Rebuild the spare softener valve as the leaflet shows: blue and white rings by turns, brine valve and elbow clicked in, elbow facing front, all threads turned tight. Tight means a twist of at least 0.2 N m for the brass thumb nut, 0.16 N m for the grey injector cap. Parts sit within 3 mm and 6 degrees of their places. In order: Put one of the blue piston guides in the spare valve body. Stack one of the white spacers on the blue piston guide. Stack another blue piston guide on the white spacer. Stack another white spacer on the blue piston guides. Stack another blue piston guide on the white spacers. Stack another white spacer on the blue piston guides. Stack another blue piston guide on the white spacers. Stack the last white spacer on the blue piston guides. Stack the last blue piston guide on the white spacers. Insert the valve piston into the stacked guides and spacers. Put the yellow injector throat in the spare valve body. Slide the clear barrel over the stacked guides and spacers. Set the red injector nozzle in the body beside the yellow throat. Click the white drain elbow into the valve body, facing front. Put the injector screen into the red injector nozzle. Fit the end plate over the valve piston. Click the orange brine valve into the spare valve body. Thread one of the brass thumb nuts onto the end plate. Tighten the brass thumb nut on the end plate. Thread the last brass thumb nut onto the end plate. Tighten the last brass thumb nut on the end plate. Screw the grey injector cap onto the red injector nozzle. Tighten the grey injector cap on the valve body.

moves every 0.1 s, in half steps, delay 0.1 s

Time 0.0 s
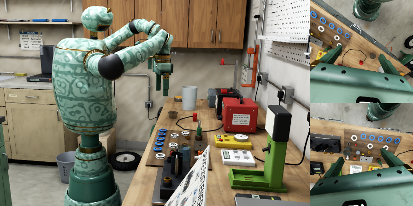C514 R509560555499600500476500597110e463525503 L497548648500600501476499597110e469488715

hold
L497500508
L493502517
L485502540
R498498502 L477504563
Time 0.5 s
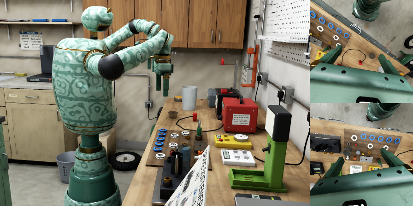C514 R509560555499600500476500597110e463525503 L496549651500600501476499597110e469488717

L470506582
L464508593
L463508599
L463508599
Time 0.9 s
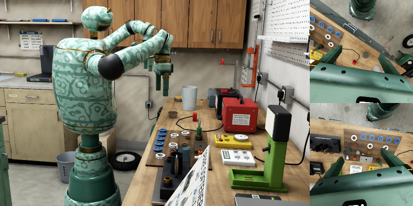C514 R509560555499600500476500597110e463525503 L489550668500600500476500597110e461489732

L463508599
L463508599
L462508601
L463508599e421542570
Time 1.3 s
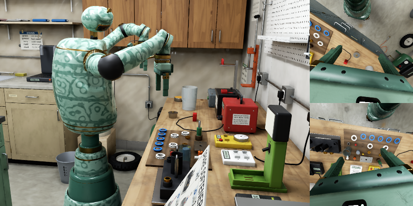C514 R509560555499600500476500597110e463525503 L482552689500600500476500597110e447494750

L463508599
L463508599
L462508601
L463508599
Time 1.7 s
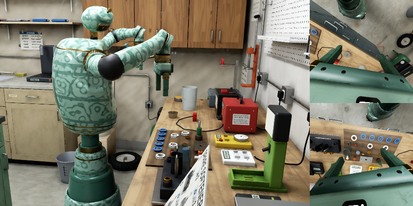C514 R509560555499600500476500597110e463525503 L474553710500600500476500597110e429504764

L463508595
L469508588
L474506569
L482504546
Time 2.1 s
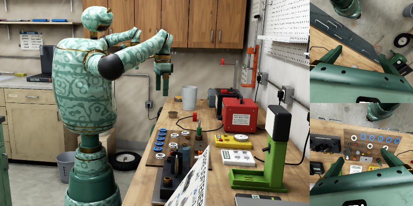C514 R508560555499600500476500597110e463525503 L467555729500600500476500597110e411515770

L492502525
hold
hold
hold
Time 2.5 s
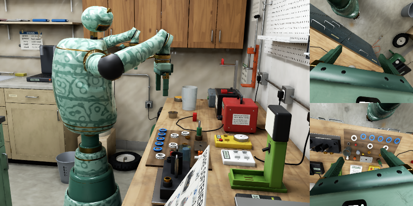C514 R508560555499600500476500597110e463525503 L466556733500600500476500597110e406519771

hold
R502498502498496500500
R507498505494488499500
R514498511492480499500
R521498518488472498500e530470515
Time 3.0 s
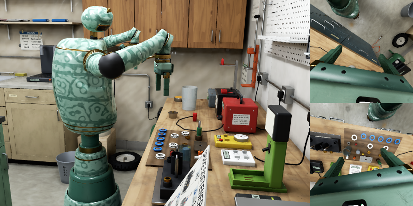C514 R509560556499600498472502596110e464523504 L466556733499600501476499597110e407518771

R524502528488462498500e541470523
R527508541488454500500e550470529
R529514556490446500500e560476539
R528522572494440501500e567486546
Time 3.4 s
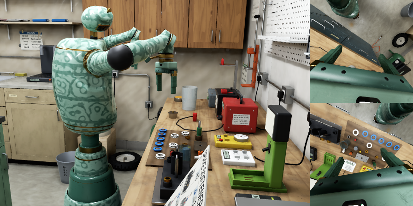C514 R514560562501599489448510585110e473516508 L466556733499600501476499597110e407518771

R524530585497436504500e570496551
R516536596501436504500e572510555
R505540600505438507500e568522554
R496542597511442508500e558534551
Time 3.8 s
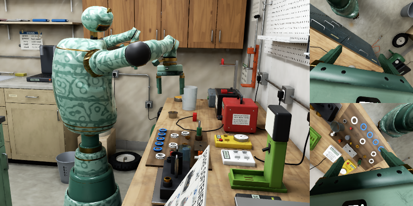C514 R519566579504599487416510553110e488515519 L466556733499600501476499597110e407518771

R491538590513448506500e549538545
R487534577513458506500e536540537
R486526560511468504500e527534531 L498498500
R489516541510480504500
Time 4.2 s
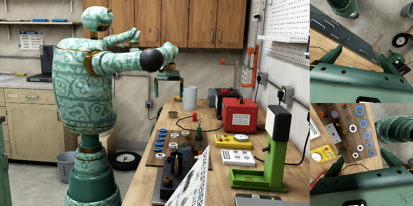C514 R518575598501600496402502518110e499522530 L466556733499600501476499597110e407518771

R495506519506490501500
hold
hold
R498500498500500500500
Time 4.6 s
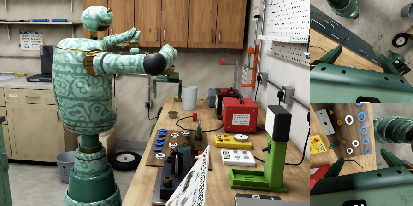C514 R516577603500600500400500509110e501525532 L466556733499600501476499597110e407518771

hold
hold
B500499499
B501495489
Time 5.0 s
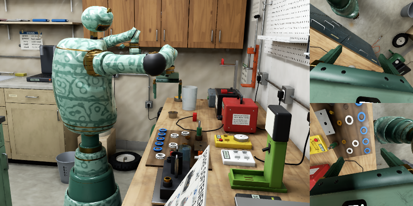C514 R516577603500600500400500509110e501525532 L466556733499600500476499597110e407518771

B503486472
B504478456
B505474447
R501500494 B505475447
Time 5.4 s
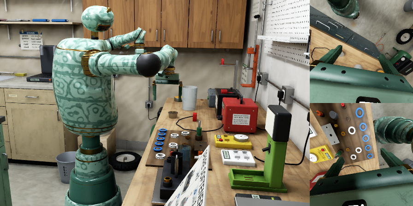C514 R516577587500600500402500518110e496525521 L478556722500600500485500599110e419518766

B504479458
B502488476
hold
hold
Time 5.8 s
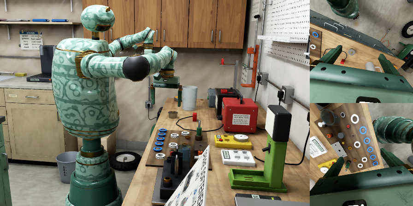C514 R514577569500600501404500528110e485525504 L490555707499600501495499600110e438518756

hold
hold
hold
hold
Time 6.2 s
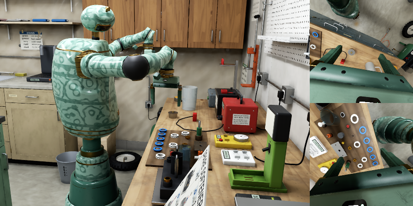C514 R514577570500600500404500528110e485525504 L489556708500600501495499600110e439518756

hold
R498488500500500500496
R496480497500498500489
R493488493
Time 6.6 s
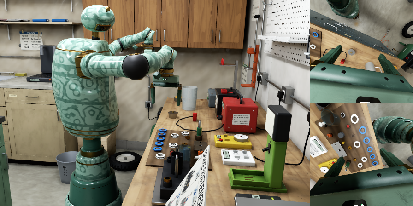C514 R514575570500600500404500528099e485525504 L489556708500600501495499600110e439518756

R490510488500498500491
R485542479500498500500
R482570473500498500489
R477590470500496500500
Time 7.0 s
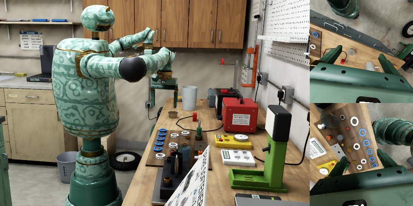C514 R511580567500600500403500526080e482526501 L489556708500600501495499600110e438518756

R475600467500496500488
R478604472500496500500
R484606477500496500490
R489602484
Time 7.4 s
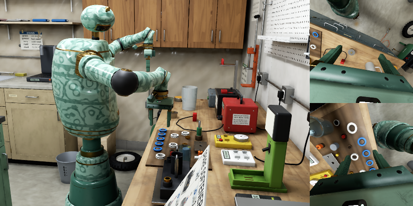C514 R506602561499600500403499523058e476537496 L489556708500600501495499600110e438518756

R493592491500498498500
R496568497500498498500
R498542498
R500518498
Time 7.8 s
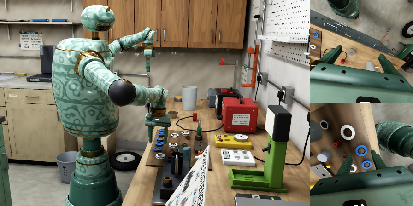C514 R505619559500600500402499521057e474546496 L489556708500600501495499600110e438518756

R500506500500500500497
R500500502500500500497
hold
R500498500
hold
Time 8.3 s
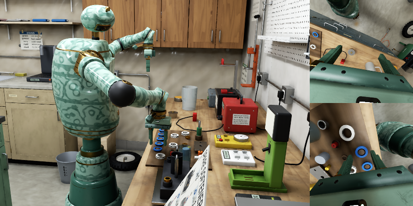C514 R505621559500600500402499522054e474548497 L489556708500600501495499600110e439518756

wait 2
R498512500
R496522497500500500496
R496524497
R498520500
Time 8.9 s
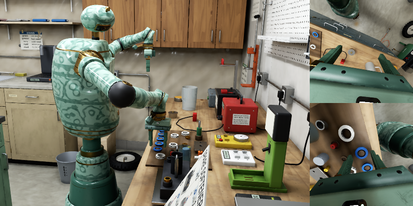C514 R505623559499600500402499522050e473549497 L489556708500600501495499600110e439518756

R498512500
hold
hold
R500498500500500500485
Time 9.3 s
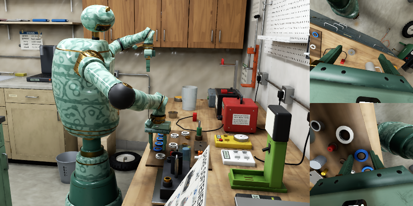C514 R505626559500600500402499522050e473550497 L489556708500600501495499600110e439518756

R500500500
hold
hold
R500500500500500500492
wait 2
R500486500
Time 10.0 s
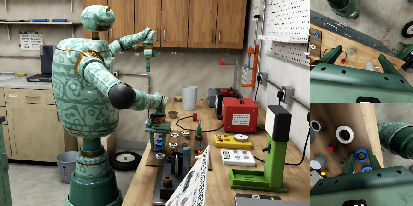C514 R505626559499600500402499522040e473550497 L489556708500600501495499600110e439518756

R500470498500498500500
R502444486
R505428470500496502500
R512428443
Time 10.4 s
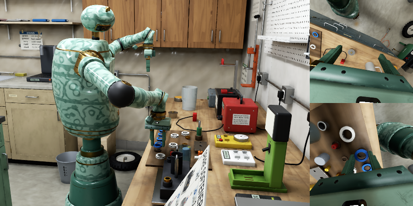C514 R505620558500600500402500521040e472547495 L489556708499600501495499600110e439518756

R520438418498496502500
R523450402498496500500
R524456399500496500500
R524458399500496502500
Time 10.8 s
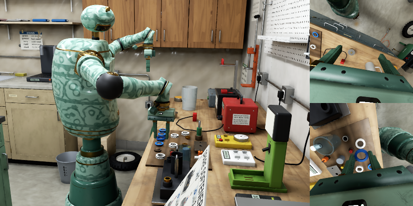C514 R509606542499600500402499518040e462539489 L489556708500600501495499600110e438518756

R526456399500496502500
R526456399498496500500
R524458399498496500500
R524458397498496500500
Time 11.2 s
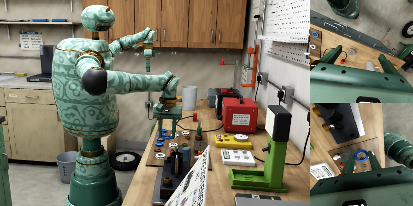C514 R514597521498600500401498515040e453534485 L489556708500600501495499600110e438518756

R526458399500496500500
R523464404500496500500
R521476414498496500500
R515506436496496499500
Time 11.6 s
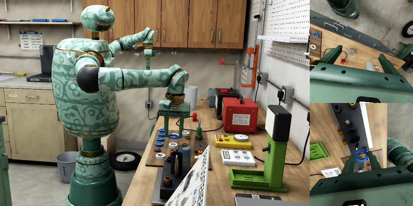C514 R520589500498600501401498511040e450533484 L489556708500600501495499600110e438518756

R511532457498496500500
R506540479
R503534494498498500500
R500520500
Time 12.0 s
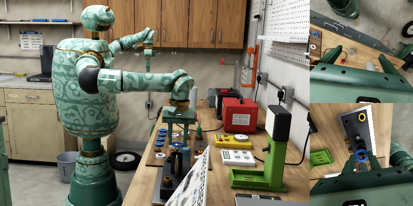C514 R522593489498600500400498509040e451534484 L489556708500600501495499600110e438518756

hold
hold
hold
R500508500
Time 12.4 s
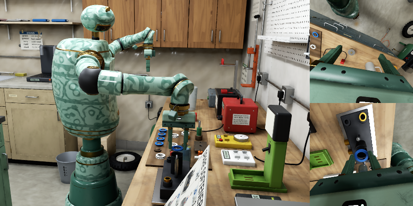C514 R522596489498600499400498508040e451534484 L489556708500600501495499600110e439518756

R498518500500502498500
R498526500
R498528498500500498500
R500534500
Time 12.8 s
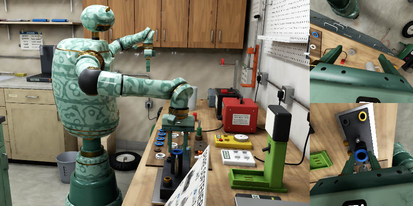C514 R522600489499600500400499509040e451535484 L489556708500600501495499600110e439518756

R500542500
R500552500
R498558500
R498550500
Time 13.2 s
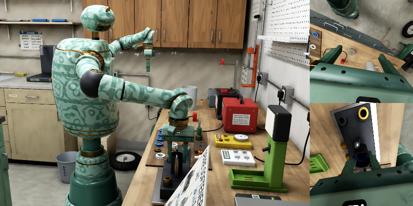C514 R522610489499600500400499509040e452537485 L489556708500600501495499600110e439518756

R500538500500500498500e506504503
R500524500e508496501
R500512500e504498501
R500506502
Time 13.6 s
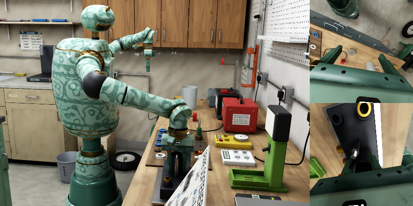C514 R522617489500600500400500509040e454538485 L489556708499600501495499600110e438518756

hold
hold
R498500500500500500510
hold
hold
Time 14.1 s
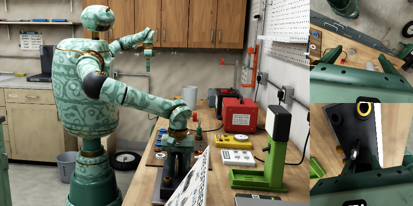C514 R522618489500600500400500509042e454538485 L489556708500600501495499600110e439518756

hold
R500496500
R500486500
R500470500
R498446500
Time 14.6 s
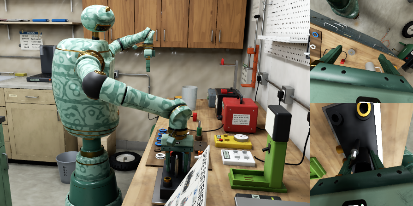C514 R522617489500600500400500509050e454538485 L489556708500600501495499600110e439518756

R498424500
R499416504
R501420508
R503442527
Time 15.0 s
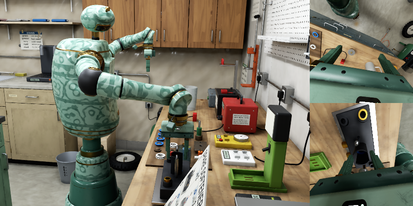C514 R522603489500600500400500509050e451535484 L489556708500600501495499600110e439518756

R508470548
R513494575
R516506596
R516512608
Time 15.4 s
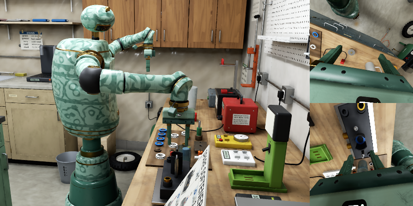C514 R523595499500600500400500509050e453534485 L489556708500600501495499600110e439518756

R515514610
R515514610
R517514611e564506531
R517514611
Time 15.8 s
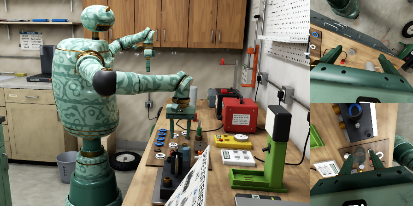C514 R527598522500600499400500509050e463537489 L489556708500600501495499600110e439518756

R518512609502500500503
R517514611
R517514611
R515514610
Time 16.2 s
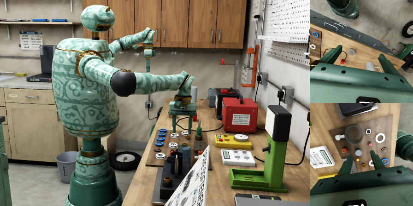C514 R531601545499600500400499509053e477538497 L489556708500600501495499600110e439518756

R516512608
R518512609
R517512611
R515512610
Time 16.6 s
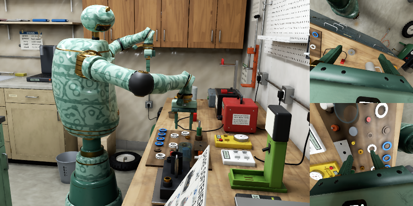C514 R534604568499600500400499509053e491541511 L489556708500600501495499600110e439518756

R515512610
R517512611
R516514608
R517518604
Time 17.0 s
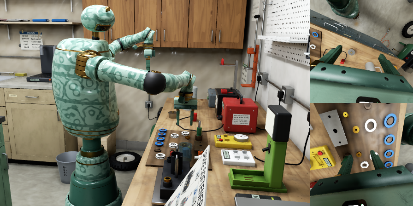C514 R538607592499600500400499509053e502543530 L489556708500600501495499600110e439518756

R516524598502500498503
R511540575
R506556548
R504552521
